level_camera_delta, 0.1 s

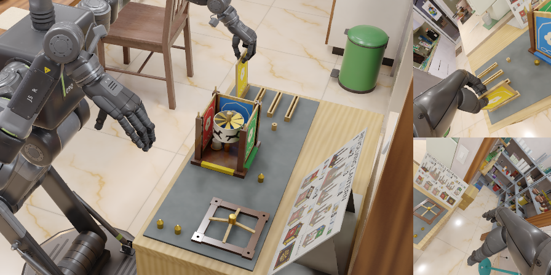R -143 752 913, 0 100 0, 94 0 -35, 96, tips 15 -12 123, 21 106 124, 4 106 125, -13 107 122, -28 104 102. L 167 1100 1763, 1 100 0, -93 0 36, 2, tips 15 -35 124, 24 -52 125, 6 -51 126, -10 -40 60, -21 -40 54. Base. Camera 2119, 2 64 77, 100 -3 0

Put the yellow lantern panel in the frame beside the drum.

R500500500 L499489500500500500498t500494498i500502499m499504498r500500498l500500499 B500500500
